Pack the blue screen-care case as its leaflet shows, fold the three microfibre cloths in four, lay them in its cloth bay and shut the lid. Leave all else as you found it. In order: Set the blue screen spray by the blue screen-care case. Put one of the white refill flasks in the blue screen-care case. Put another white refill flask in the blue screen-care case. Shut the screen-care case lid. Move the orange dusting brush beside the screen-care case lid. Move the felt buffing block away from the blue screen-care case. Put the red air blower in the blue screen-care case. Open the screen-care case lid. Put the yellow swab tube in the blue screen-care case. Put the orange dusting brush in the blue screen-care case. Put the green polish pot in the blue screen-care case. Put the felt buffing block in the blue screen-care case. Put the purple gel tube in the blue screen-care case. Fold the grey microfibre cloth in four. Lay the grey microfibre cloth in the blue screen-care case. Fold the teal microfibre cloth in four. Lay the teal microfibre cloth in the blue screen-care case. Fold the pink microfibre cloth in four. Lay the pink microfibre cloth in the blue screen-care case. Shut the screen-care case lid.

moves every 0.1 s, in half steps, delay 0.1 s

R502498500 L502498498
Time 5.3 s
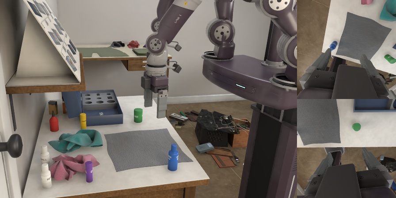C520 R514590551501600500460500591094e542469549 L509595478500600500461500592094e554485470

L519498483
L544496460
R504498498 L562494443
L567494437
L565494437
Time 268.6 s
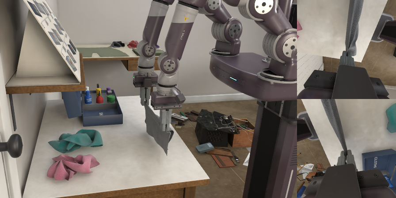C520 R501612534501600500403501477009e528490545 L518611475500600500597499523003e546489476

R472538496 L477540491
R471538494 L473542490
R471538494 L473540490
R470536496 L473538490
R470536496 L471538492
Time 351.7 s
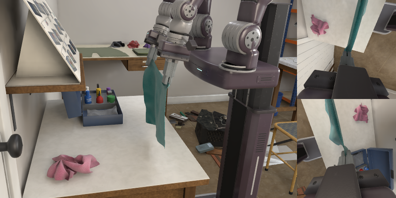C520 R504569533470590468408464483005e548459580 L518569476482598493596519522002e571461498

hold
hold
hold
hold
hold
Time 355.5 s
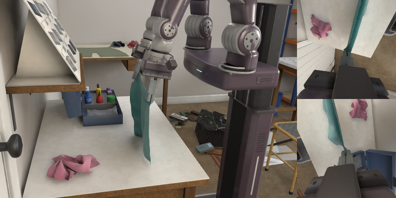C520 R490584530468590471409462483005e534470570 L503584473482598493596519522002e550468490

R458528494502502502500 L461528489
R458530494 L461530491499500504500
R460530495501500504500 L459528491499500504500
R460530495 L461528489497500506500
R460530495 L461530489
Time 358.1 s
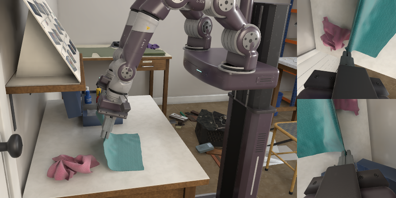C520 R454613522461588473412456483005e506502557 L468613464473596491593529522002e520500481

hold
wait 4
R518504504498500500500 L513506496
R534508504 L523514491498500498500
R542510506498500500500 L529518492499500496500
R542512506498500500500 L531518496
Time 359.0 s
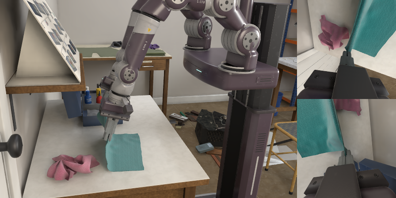C520 R459614522461588472412456483005e507502557 L471615463474596491594528521002e520500480

R541514507496500497500 L533518498500500498500
R541516508 L532516500
R539518507496500499500 L532516500498500498500
R539520507496500501500 L534516501498500498500
R539520507496500501500 L533518498
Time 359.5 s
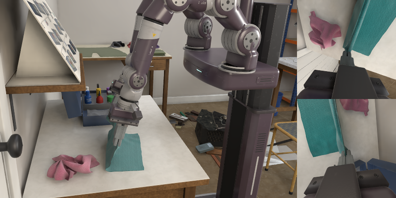C520 R469619523462587470412456484005e510502555 L479620464476597491594526521002e520502479

R537520507 L533518498500498498500
R537522507496500499500 L531518498
R535522509 L529518498498500498500
R533522508496500501500 L525518497
R529522508496500501500 L525516497
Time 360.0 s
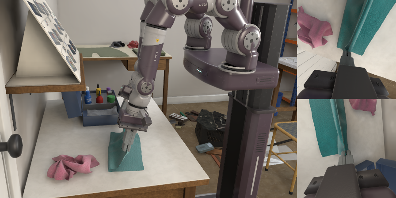C520 R478624523462587468412455485005e512506553 L486626465477597491595524522002e521504478

R529522508496498501500 L524518499
R529524508496498499500 L524518499
R529524508496500499500 L524518499
R527522508 L524518499
R523520507496500501500 L518516498
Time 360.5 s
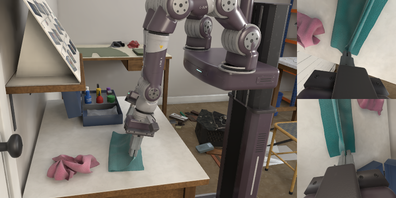C520 R484630524461585465412454486005e513512550 L492631465478597491595524522002e521507477

R521520509496500501500 L516514500
R519518509496500501500 L514514500
R517516506 L514514500
hold
R507502507
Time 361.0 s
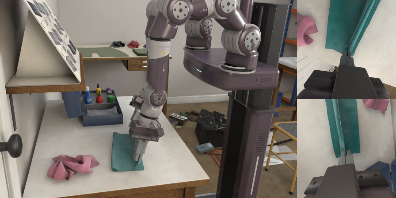C520 R489635524461584462413453487005e514517549 L496635466478597491595524522002e521511476

L500498498
hold
hold
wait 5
R485484504 L482480496
R469468504504502501500 L466464496498500502500
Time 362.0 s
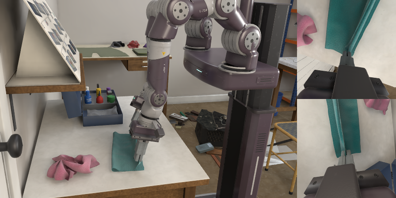C520 R489635524461584462413453486005e514517548 L496635465478597491595524522002e521511475

R463462503506502499500 L458456494
R463462503506502499500 L458456494498500502500
R463460503 L457456492497500504500
R462460501504502501500 L459456493
R464462501506502499500e495482507 L460456495500500502500e505478507
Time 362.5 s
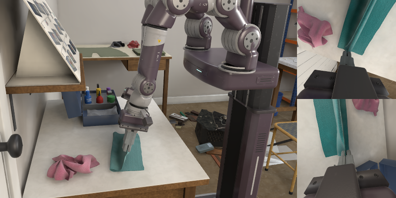C520 R479625524461586466412454485005e512508552 L485624464476597490594526521002e521504478

R464462501506502499500 L461456493500500502500
R461462503504502499500 L461458493
R462468501504502499500 L461462493498498502500
R466484501 L463476493
R469498502502500500500 L465488493499500504500
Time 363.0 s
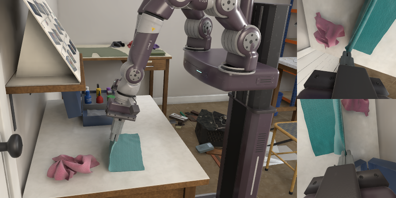C520 R469617523462588471411456484005e511501555 L475615463475596491594527522002e521499480

R471506502502500502500 L466500496
R473512503 L468508496497500504500
R474514501502502502500 L478510495
R476514501 L488510496
R488512502 L504510499
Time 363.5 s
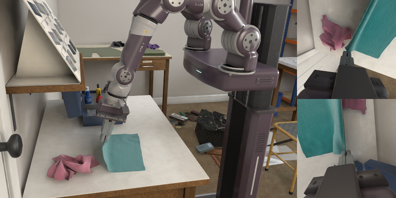C520 R461619522461588472412456484005e508505555 L467616462473596490593528521002e519502480

R501512504 L518512500
R515512506 L528516502
R523514507498500500500 L532520502
R527518508 L532522502
R529522506 L534524501500500498500
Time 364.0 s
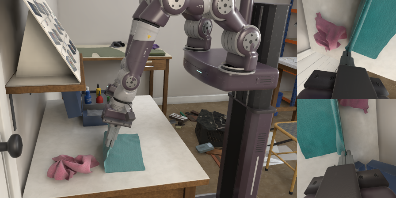C520 R463623522461588472412456484005e507507555 L472621463473596490593529521002e519504479

R533524506498500498500 L534524501
R533524506 L534524501500500498500
R533524508 L534524501
R533524508498500500500 L534524499498500498500
R533524506 L532522500e495514491
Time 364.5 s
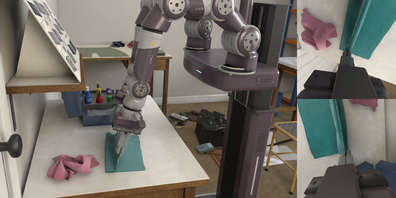C520 R471629523462588471411457484005e508511553 L481628464475596491594527522002e519507478

R531524506498500498500 L530520500
R529522508 L526520499498500498500
R527520508498500500500 L524520499
R525516507496500499500 L522516501
R525516507 L524516501
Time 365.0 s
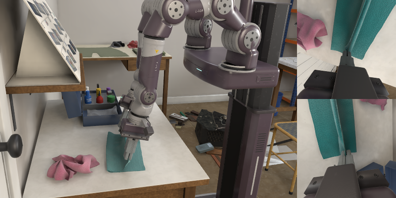C520 R478635524463588469411457484005e509515550 L488634465476597491594525521002e518510477

R523514507 L524516501500500498500
R521514507 L522514501
R515510506 L512508500
hold
L502498498
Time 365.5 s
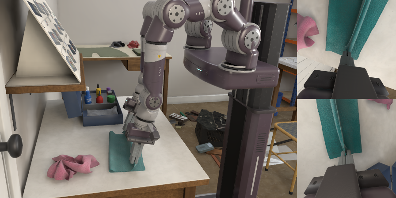C520 R482638524464588469411457484005e510518549 L492637465477597491595524521002e518513475

hold
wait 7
R509502505498500498500 L508502499
R516506504498500498513 L516508500
R520506503 L520510501498498500500
R518502502498500500500 L520508499498498500516
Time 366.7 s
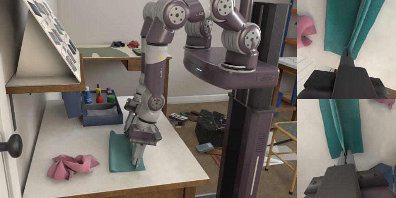C520 R484639524465588468410459485018e511519548 L494639465477597491595524522002e518514475

L520506501498500500500
R506498503500500500503 L518504502
R508496503500500500500
R514494504498498500503 L506498503500500500504
R518492504 L508496503
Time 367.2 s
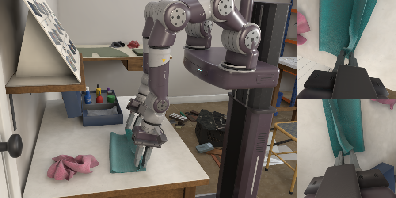C520 R487639524465588467410458485024e512519548 L498640465477597490595524522022e519515474

R518490504 L512494504498500500503
R518486504 L514490502
R517484506498500498503 L514484502500500498500
R517482506 L514480500503500496500
R517482506 L514476500503500494504
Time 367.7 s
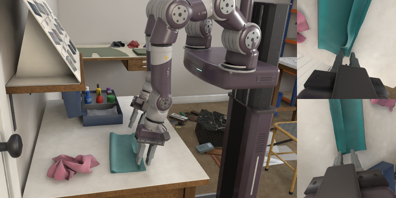C520 R491636525466588466410459485027e514516548 L501638465478597490595523522025e520513474

R517480506 L510472499503500494500
R515478506500500498505 L508470499503500492503
R511466506503500496500 L503460496503500490500
R507456507503500496503 L495450495504500488503
R505450507504500497500 L492444497506500489500
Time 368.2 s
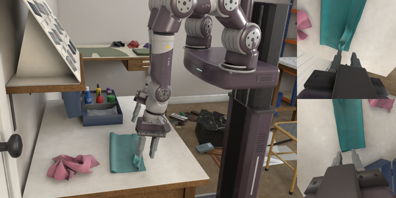C520 R494629526467589467409461484035e516510548 L502630464485599493596516522035e522506473

R505454509504500497500 L490446499505500491500
R505470507 L494466497503500494500
hold
hold
hold
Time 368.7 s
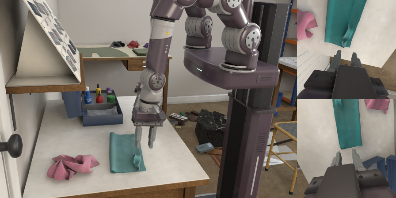C520 R495621528469590469409463483035e518500551 L501621463491599496597510523035e525497474

hold
hold
L501496504
hold
hold
hold
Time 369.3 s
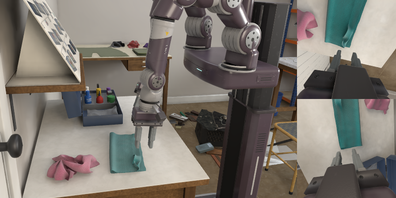C520 R495621528469590469409463483035e518500551 L501621463491599496597510523035e525497475

hold
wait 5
R482504496503512490500 L484504500498512500500
R465510491506520483500 L466510498498522500500
R457512488510516483500 L458512496498518500500
R457512488512508485500 L458512496
